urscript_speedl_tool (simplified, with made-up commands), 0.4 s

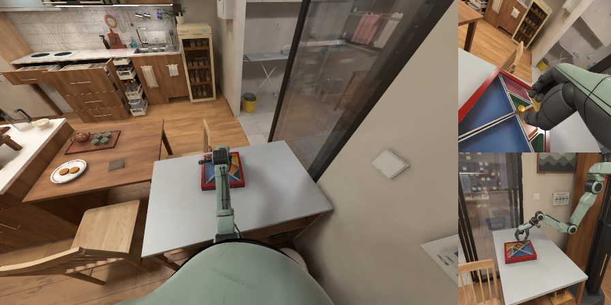R -50 701 599, 2 99 17, 1 -17 99, 34, tips 20 30 148, 31 82 150, 8 83 150, -13 48 80. Base. Camera 848, 0 72 69, 100 0 0

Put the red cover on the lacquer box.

speedl(in_tool([-0.002, -0.080, -0.091, -0.23, 0.00, 0.00]), a=5)
rq_move(180)
set_thumb([0.000, 0.000, 0.000])
set_index([0.000, 0.000, 0.000])
set_middle([0.000, 0.000, 0.000])
set_ring([0.000, 0.000, 0.000])
set_base([0.000, 0.000, 0.000])
